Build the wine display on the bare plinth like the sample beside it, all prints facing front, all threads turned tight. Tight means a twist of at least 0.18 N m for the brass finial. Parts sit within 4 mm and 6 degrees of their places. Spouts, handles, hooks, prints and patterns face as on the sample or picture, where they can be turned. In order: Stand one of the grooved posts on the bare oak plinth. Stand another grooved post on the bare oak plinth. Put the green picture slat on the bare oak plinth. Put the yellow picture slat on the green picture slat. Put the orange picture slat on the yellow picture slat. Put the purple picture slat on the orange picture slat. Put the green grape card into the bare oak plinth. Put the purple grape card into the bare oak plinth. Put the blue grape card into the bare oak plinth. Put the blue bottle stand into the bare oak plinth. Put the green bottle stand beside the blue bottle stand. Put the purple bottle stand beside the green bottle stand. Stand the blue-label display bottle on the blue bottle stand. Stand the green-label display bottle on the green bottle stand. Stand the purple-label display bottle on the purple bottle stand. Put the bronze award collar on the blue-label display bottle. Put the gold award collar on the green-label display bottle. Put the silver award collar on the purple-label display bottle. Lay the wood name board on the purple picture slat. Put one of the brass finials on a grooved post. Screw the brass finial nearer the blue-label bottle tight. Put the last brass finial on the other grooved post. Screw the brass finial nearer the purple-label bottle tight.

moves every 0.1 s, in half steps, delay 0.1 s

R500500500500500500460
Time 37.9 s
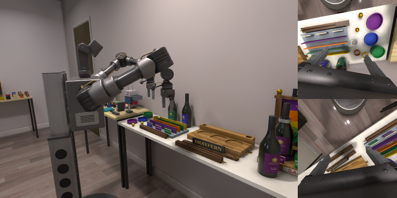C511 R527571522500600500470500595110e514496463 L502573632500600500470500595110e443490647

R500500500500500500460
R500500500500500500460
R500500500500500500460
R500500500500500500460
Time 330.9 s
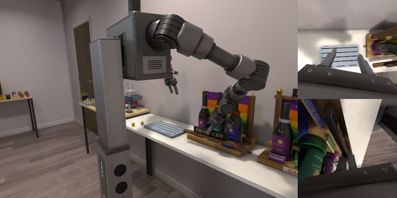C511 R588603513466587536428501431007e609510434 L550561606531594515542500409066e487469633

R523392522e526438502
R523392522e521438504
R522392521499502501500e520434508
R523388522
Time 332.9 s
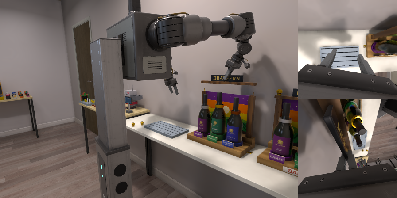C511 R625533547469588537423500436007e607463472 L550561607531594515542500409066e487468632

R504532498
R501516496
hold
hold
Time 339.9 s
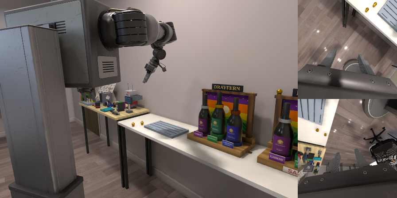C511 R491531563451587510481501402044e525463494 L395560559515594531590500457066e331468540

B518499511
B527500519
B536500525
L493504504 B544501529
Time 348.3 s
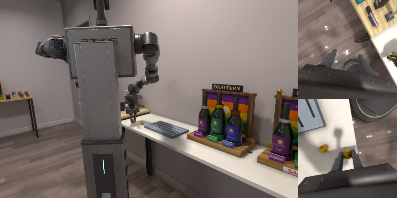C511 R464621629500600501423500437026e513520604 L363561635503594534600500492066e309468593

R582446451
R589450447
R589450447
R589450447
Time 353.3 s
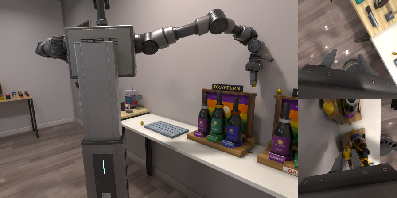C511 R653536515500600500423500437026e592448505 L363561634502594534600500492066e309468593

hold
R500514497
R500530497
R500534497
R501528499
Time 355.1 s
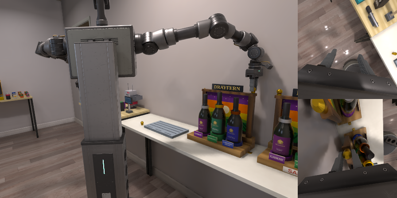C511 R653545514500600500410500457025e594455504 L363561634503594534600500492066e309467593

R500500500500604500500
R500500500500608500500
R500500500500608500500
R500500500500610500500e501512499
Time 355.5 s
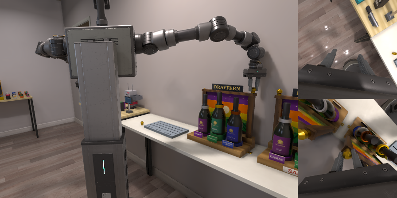C511 R653545514500600500405500531025e594460503 L363561634503594534600500492066e309467593

R500500500500610500500e500502500
R499500501500608500500e498496496
R499500501500608500500e498496496
R499500501500608500500e500502500
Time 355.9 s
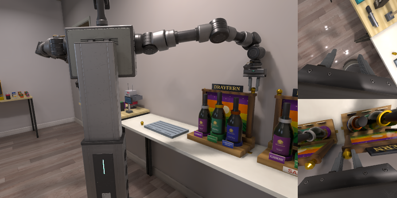C511 R653545514500600500454500589025e594460503 L363561634503594534600500492066e309468593

R500500500500610500500e500500500
R500500500500610500500e500500500
R500500500500610500500
R499500501500602500500
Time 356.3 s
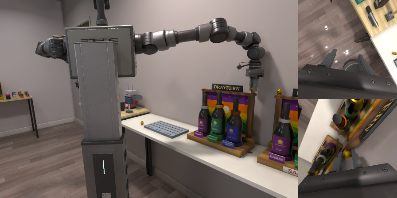C511 R653545514500600501530500595025e594461503 L363561634503594534600500492066e309467593

R499500501500566500500
R500500500500526500500
hold
hold
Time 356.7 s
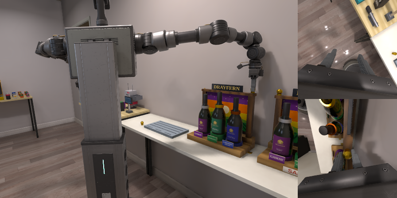C511 R653545514500600501557500582025e595463503 L363561634503594534600500492066e309468593

R500500500500486500510
R500500500500468500508
R500500500500436500500
R500500500500406500500
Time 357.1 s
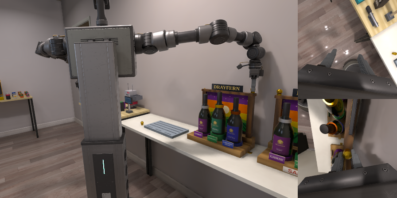C511 R653546514500600501543499590035e594461503 L363561634503594534600500492066e309468593

R499498501500392500500
R499498499500390500500
R499498499500390500500
R500500500501390499500
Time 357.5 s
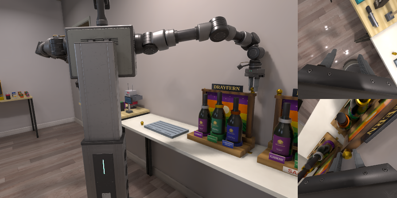C511 R653545514499600500459499591033e594456504 L363561634503594534600500492066e309467593

R500500500501390499500
R500500500500390500500
R500500500499390499500
R500500500501390499500
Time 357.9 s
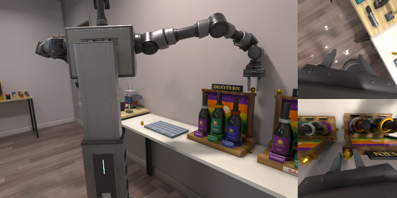C511 R653546515499600500406500535033e593451505 L363561634502594534600500492066e309467593

R499498499501388499500
R499498499500390500500
R500500500500388500500
R500500500500390500500
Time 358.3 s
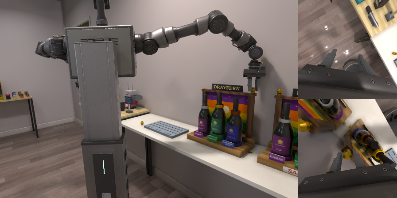C511 R653545514499600500406499466033e593447508 L363561634503594534600500492066e309467593

R500500500501388499500
R500498500501396499500
R500498500501434499500
hold
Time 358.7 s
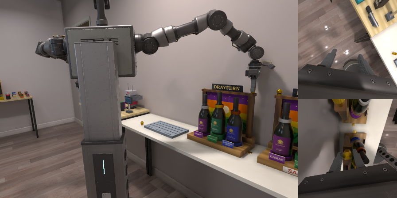C511 R653545514500600500455500411033e592444511 L363561634502594534600500492066e309467593

hold
hold
R500500500500514500492
R500500500500532500500
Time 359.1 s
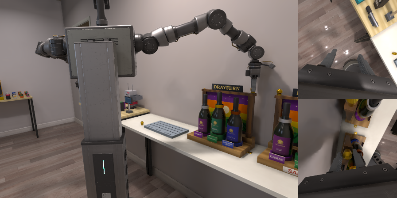C511 R653545514500600501458501409033e592444511 L363561634503594534600500492066e309467593

R500500500500562500500
R500500500500588500500
R500500500499604501492
R500500500499604501500
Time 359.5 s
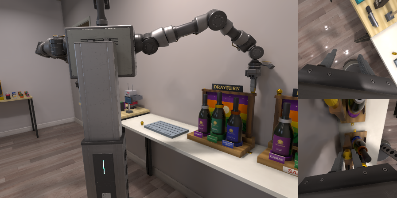C511 R653545514500600500420500440026e593446508 L363561634503594534600500492066e309468593

R499500499500604500492
R499500499500606500500e503514491
R499500499500606503500
R500500500501606501500
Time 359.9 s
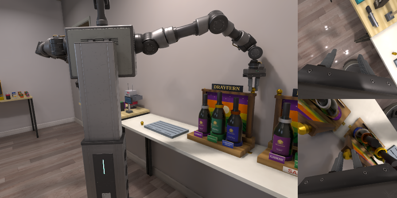C511 R653545514500600500402500520025e593449506 L363561634503594534600500492066e309468593

R499502501501606501500
R499502501500604503500
R500502500501604501500
R500502500501604501500
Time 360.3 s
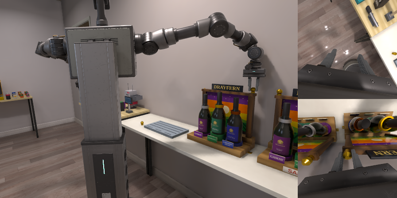C511 R653545514500600500436500577025e594454504 L363561634503594534600500492066e309468593

R500502500501604501500
R500502500501604501500
R500502500501606501500
R500502500501598501500
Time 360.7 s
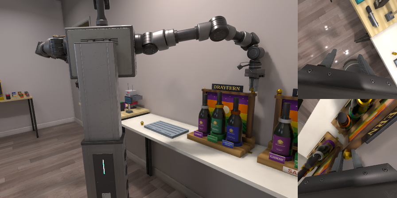C511 R653546514500600500506500600025e594460503 L363561634503594534600500492066e309468593

R499502501501562501500
hold
hold
hold
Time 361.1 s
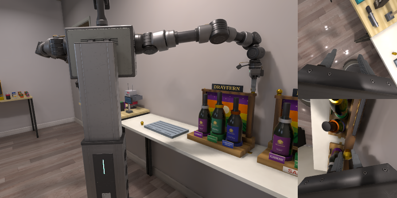C511 R653546514500600500542500591025e594461503 L363561634503594534600500492066e309468593

R500500500500486500510
R500500500500468500508
R500500500501436501500
R500500500500410500500
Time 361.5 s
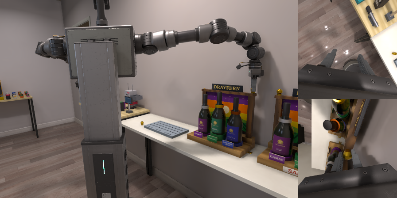C511 R653546514500600500528500596033e594460503 L363561634503594534600500492066e309468593

R500500500500398500500
R500500500501396499500
R500500500501394499500
R499498499500394500500
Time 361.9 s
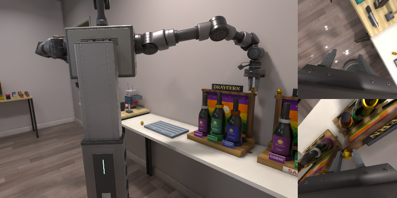C511 R653546515500600500448500586033e594455504 L363561634503594534600500492066e309468593

R499498499500394500500
R500500500500396500500
R500500500500394500500
R500500500500394500500
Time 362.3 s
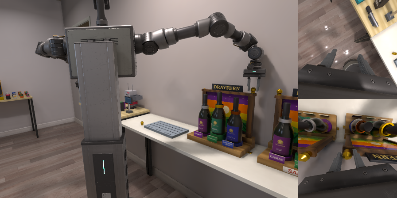C511 R653546514499600500404499527033e593451506 L363561634502594534600500492066e309468593

R500498500501394499500
R499500501501396499500
R500500500501396499500
R500500500500396500500
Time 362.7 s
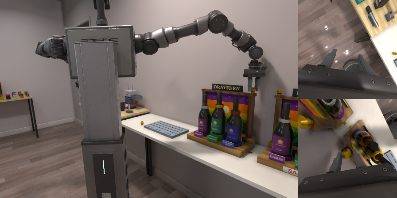C511 R653546515500600500408500461033e593446508 L363561634503594534600500492066e309468593

R500498500500396500500
R500500500501402499500
R500498497501438499500
R499500499500476500500
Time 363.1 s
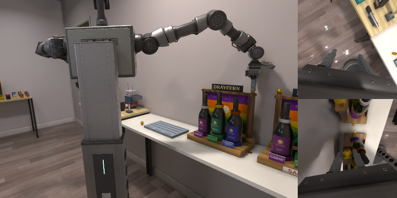C511 R653546515500600500456500410033e592444512 L363561634502594534600500492066e309468593

hold
hold
R501500501500516500492
R500500500500534500500
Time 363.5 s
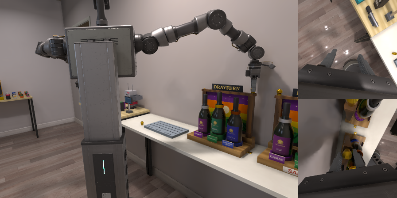C511 R653546514500600500459500409033e592444512 L363561634503594534600500492066e309468593

R500500500500562500500
R500498500500588500500
R500498500500602500492
R500498500500604500500
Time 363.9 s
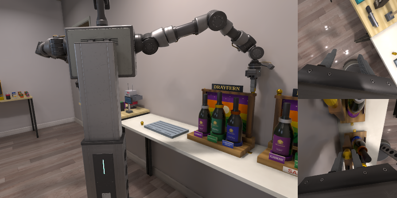C511 R653546515500600500415500448026e593446509 L363561634503594534600500492066e309468593

R500498500500604500492
R500498500500606500500
R499498499500606500500
R499498499500606500500
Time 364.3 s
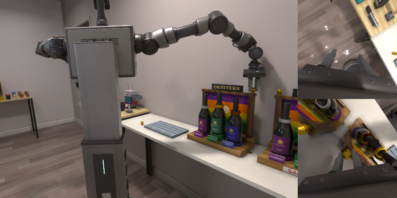C511 R653546515500600500401500511025e593451505 L363561634502594534600500492066e309468593

R499498499500604500500
R500498500500604500500
R499500501499604501500
R499500501499606501500
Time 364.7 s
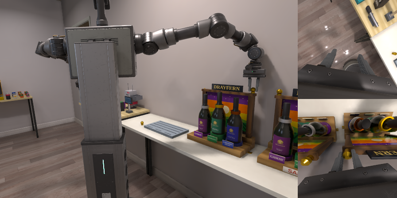C511 R653546514500600500443500582025e594456504 L363561634503594534600500492066e309468593

R497500500500604500500
R499500499500606500500
R499500499501606501500
R499500499501598501500
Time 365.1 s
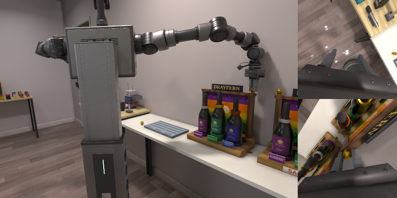C511 R653546514500600500506500600025e594461503 L363561634503594534600500492066e309468593

R500500500501562501500
R499500501500524500500
hold
hold
